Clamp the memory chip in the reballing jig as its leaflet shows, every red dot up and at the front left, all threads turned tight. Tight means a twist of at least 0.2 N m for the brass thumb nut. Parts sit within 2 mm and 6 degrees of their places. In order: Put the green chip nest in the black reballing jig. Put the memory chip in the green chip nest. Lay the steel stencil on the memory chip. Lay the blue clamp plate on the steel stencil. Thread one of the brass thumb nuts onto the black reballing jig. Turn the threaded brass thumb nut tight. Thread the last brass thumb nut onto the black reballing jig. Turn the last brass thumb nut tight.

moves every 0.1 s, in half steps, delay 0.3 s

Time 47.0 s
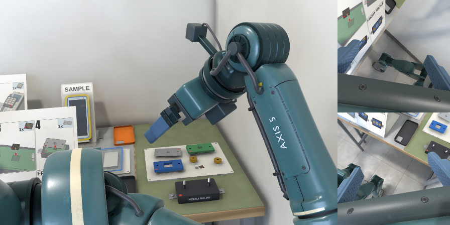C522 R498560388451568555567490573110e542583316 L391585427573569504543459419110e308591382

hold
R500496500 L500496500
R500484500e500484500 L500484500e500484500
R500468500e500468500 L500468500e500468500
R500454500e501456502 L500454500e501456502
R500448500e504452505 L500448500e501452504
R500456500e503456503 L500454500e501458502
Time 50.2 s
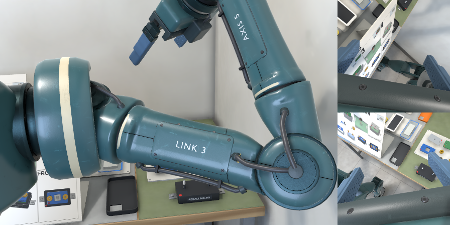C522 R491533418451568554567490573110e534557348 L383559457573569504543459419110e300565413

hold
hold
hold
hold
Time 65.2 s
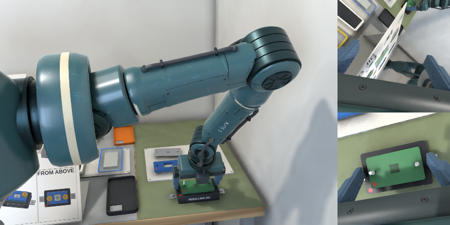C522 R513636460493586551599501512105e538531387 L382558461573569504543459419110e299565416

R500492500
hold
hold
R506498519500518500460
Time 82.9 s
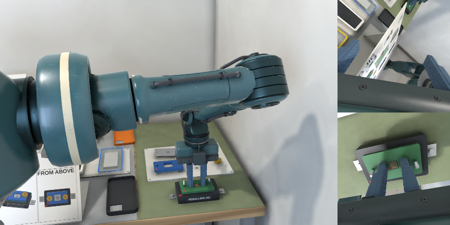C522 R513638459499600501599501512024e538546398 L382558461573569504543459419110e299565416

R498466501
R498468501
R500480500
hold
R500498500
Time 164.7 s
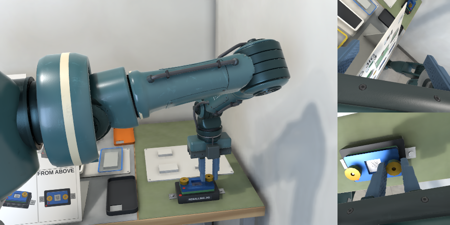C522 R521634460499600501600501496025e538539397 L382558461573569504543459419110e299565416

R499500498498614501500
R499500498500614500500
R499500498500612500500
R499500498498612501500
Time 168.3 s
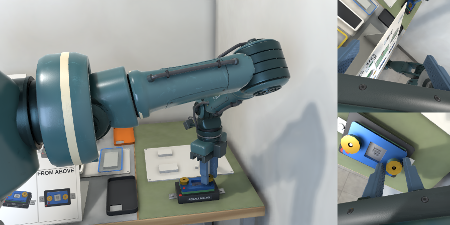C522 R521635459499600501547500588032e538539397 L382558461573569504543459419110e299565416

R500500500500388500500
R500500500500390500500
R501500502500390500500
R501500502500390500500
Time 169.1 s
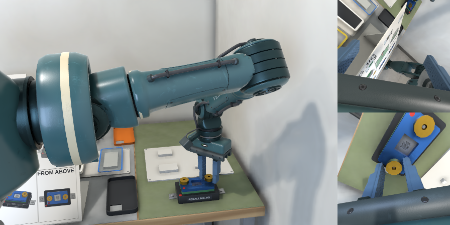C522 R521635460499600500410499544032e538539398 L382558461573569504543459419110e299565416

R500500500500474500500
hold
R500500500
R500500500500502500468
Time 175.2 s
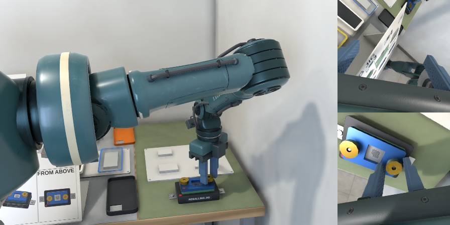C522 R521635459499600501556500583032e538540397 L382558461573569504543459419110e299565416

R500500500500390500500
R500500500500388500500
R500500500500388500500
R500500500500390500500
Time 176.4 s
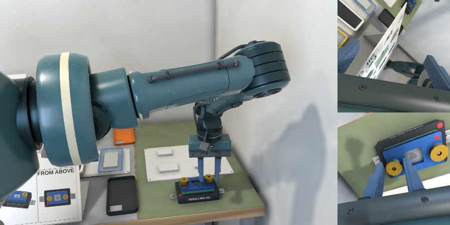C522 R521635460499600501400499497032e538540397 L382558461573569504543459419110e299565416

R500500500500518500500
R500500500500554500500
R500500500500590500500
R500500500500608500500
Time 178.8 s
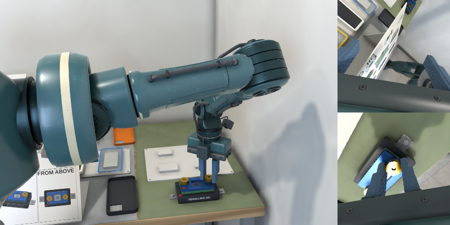C522 R521635460499600501573501431024e538540398 L382558461573569504543459419110e299565416

R499500498500612500500e501508498
R499500498498612501500
R499500498498612501500
R500500500500612500500
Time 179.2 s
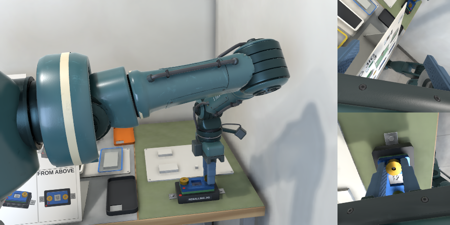C522 R521635460499600501500501400024e538540398 L382558461573569504543459419110e299565416

R500500500500604500500
R500500500500568500500
hold
hold
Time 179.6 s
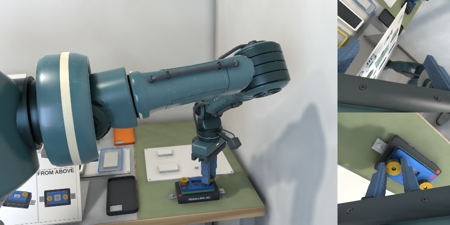C522 R521635460499600501428500431024e538540397 L382558461573569504543459419110e299565416

R500500500500500500500
hold
R500500500500498500510
R500500500500484500508
R500500500500466500500
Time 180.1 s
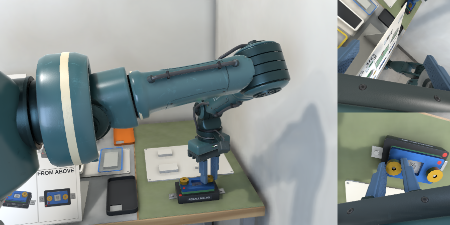C522 R521635460499600501415499447024e538540397 L382558461573569504543459419110e299565416

R500500500500434500500
R500500500500406500500
R500500500500392500500
R500500500500390500500
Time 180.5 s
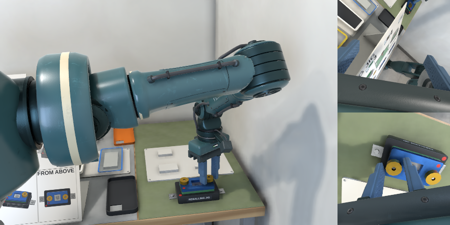C522 R521635460499600501426500433032e538540397 L382558461573569504543459419110e299565416

R500500500500390500500
R500500500500390500500
R500500500500390500500
R500500500500390500500
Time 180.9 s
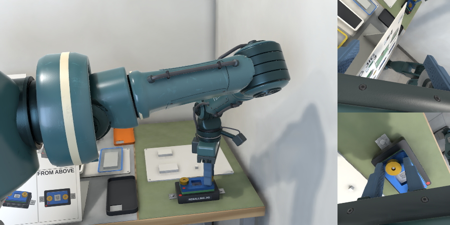C522 R521635460499600501494500400032e538540397 L382558461573569504543459419110e299565416

R500500500500388500500
R500500500500388500500
R500500500500388500500
R500500500500390500500
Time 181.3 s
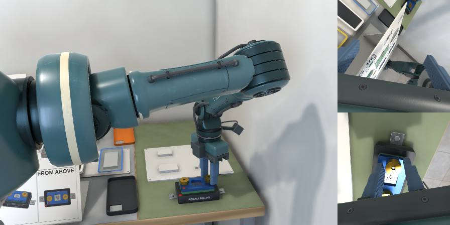C522 R521635460499600500567501426032e538540398 L382558461573569504543459419110e299565416

R500500500500390500500
R500500500500390500500
R500500500500390500500
R500500500500390500500
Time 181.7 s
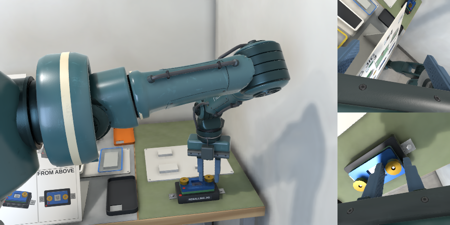C522 R521635460499600500600501497032e538540398 L382558461573569504543459419110e299565416

R500500500500388500500
R500500500501388502500
R500500500501390502500
R500500500500390500500
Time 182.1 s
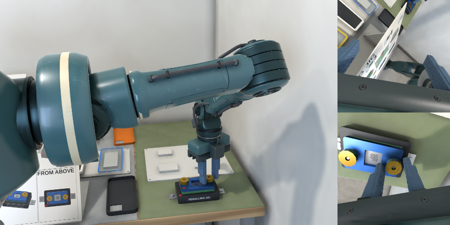C522 R521635460499600501572500570032e538540398 L382558461573569504543459419110e299565416

R500500500500390500500
R500500500500390500500
R500500500500390500500
R500500500500388500500
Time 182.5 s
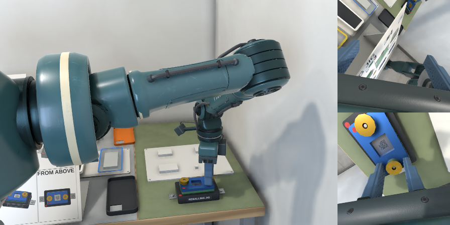C522 R521635460499600501499499600032e538540398 L382558461573569504543459419110e299565416

R500500500500388500500
R500500500500390500500
R500500500500390500500
R500500500500398500500
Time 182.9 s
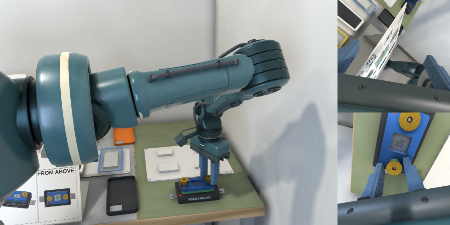C522 R521635459499600500427499569032e538540398 L382558461573569504543459419110e299565416

R500500500500434500500
R500500500500474500500
hold
hold
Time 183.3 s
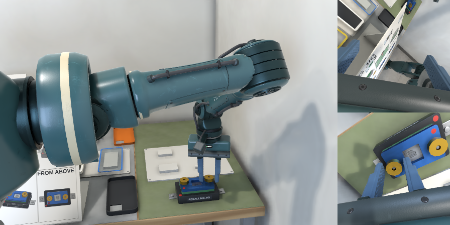C522 R521635459499600500400499501032e538540398 L382558461573569504543459419110e299565416

R500500500500508500468
R500500500500520500500
R500500500500554500500
R500500500500590500500
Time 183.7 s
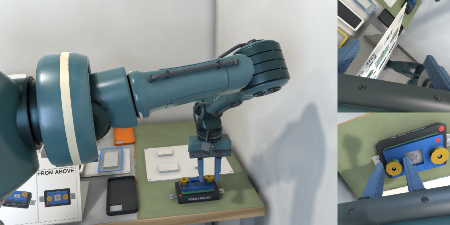C522 R521635459499600500400499496032e538540398 L382558461573569504543459419110e299565416

R500500500500610500500e502506493
R500500500500614500500
R502500499500616500500
R502500499500614500500
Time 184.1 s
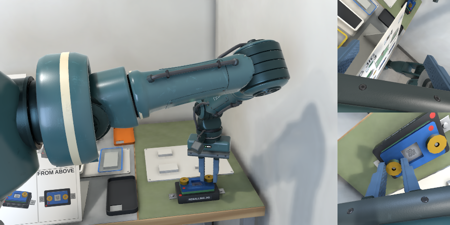C522 R521635459498600500414498551024e538540397 L382559461573569504543459419110e299565416

R502500499500614500500
R502500499500614500500
R502500499500616500500
R502500499498614501500
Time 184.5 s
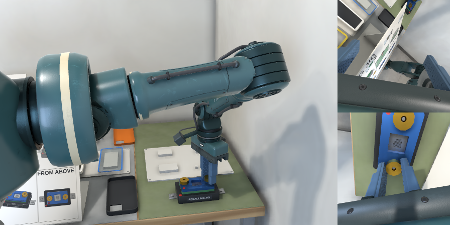C522 R521635460498600501470499595024e538540397 L381558461573569504543459419110e299565416

R502500499498614501500
R501500498499614498500
R501500498499614498500
R501500498498614501500
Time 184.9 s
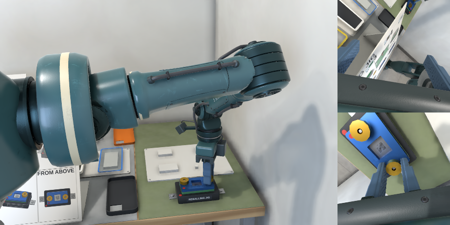C522 R521635460498600501550500587024e538540397 L382558461573569504543459419110e299565416

R501500498498614501500
R501500498500616500500
R501500498500614500500
R501500498498614501500
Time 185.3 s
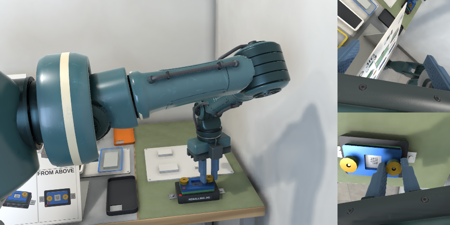C522 R521635460499600501598501522024e538540397 L382559461573569504543459419110e299565416

R499500498498614501500
R499500498498616501500
R499500498500616500500
R499500498500614500500
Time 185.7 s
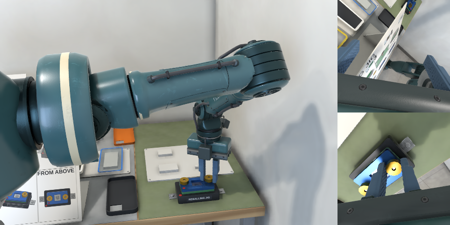C522 R521635460499600501576501435024e538540398 L382558461573569504543459419110e299565416

R499500498498614501500
R499500498498608501500
R499500498500582500500
R499500498500550500500
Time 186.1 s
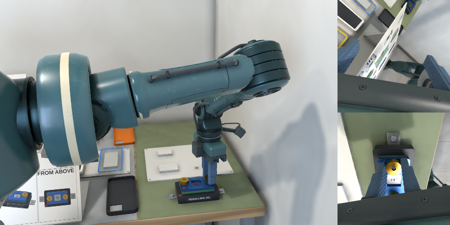C522 R522635460499600501513501401024e538540398 L382558461573569504543459419110e299565416

R500500500498526501500
hold
hold
R500500500500500500540
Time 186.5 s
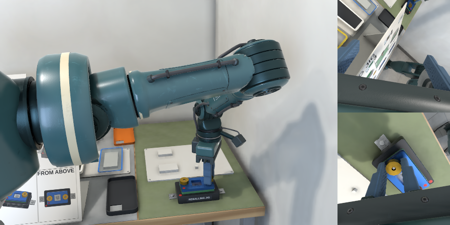C522 R521635460499600501463500407025e538540398 L382559461573569504543459419110e299565416

R500500500500500500540
R500500500500500500540
R500500500500502500540
R500500500500502500535
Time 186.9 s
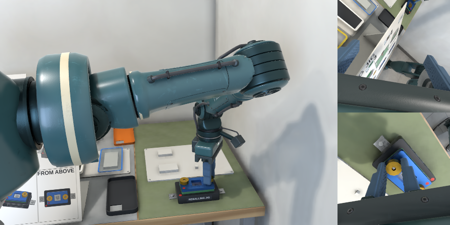C522 R521635460499600500461500408036e538540398 L382558461573569504543459419110e299565416

hold
hold
hold
R500494500500498500500
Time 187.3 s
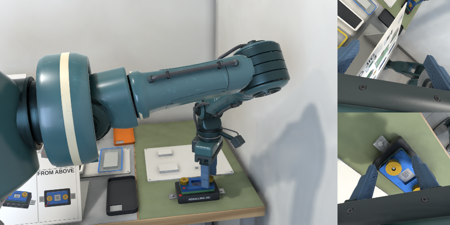C522 R521635460499600500460500408067e538540398 L382558461573569504543459419110e299565416

R500470500499494498500
R498446501499488496500
R497442497497468490500
R496454495496446487500
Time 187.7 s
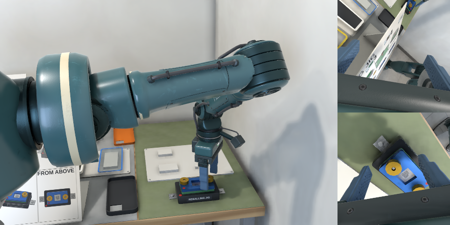C522 R521634459499600500461499408080e538539397 L382558461573569504543459419110e299565416

R497468497497434482500e500490492
R495474497499432482500
R493478498501432481500
R494480500505432480500
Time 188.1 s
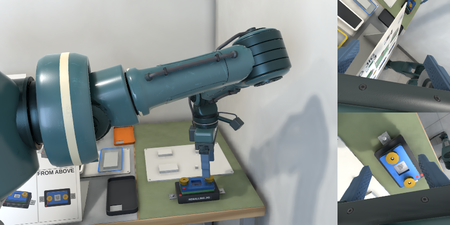C522 R521624459507600499489500401080e537534395 L382558461573569504543459419110e299565416

R494482500507432481500
R494482500508432483500
R492482502510432485500
R490482503511432486500
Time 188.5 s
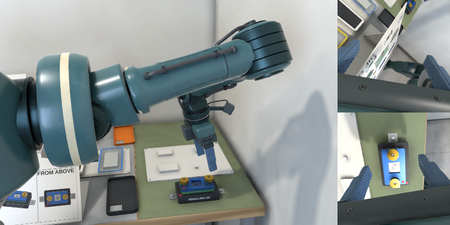C522 R520619459520598509539500408080e536528393 L382558461573569504543459419110e299565416

R488480503514432490500
R488480501516432491500
R486480502517434493500
R484480503517434493500
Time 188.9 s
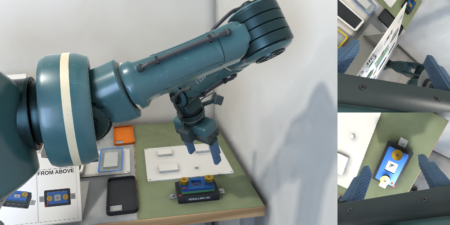C522 R518615459522594527578500438080e534519388 L382558461573569504543459419110e299565416

R484482501517436495500
R485484500516442499500
R489486499513456500500
R492490500508472500500
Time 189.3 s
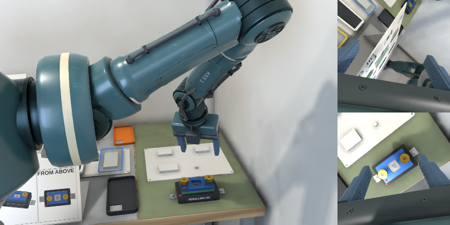C522 R515611459509588547598500482080e530511381 L382558461573569504543459419110e299565416

R494496502504486501500
hold
hold
hold
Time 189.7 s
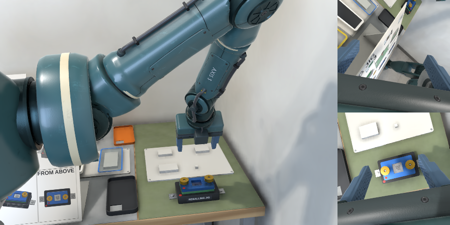C522 R512608459495584554599500510080e527506381 L382558461573569504543459419110e299565416

hold
hold
hold
hold
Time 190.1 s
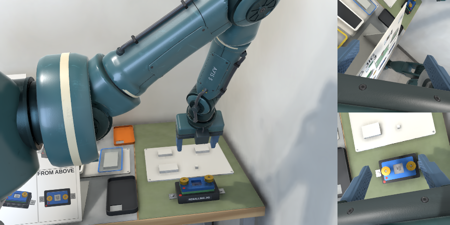C522 R512608459494584555599500511080e527506381 L382558461573569504543459419110e299565416

hold
hold
hold
hold
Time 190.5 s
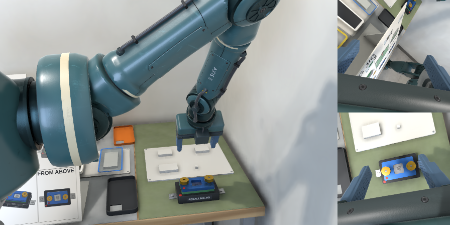C522 R512608459494584555599500511080e527506381 L382558461573569504543459419110e299565416

hold
hold
hold
hold
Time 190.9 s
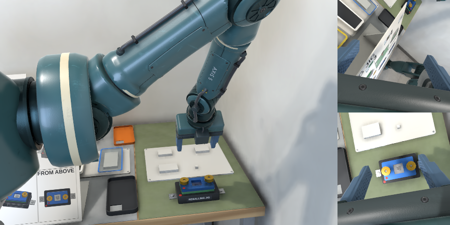C522 R512608459494584555599500511080e527506381 L382558461573569504543459419110e299565416

done
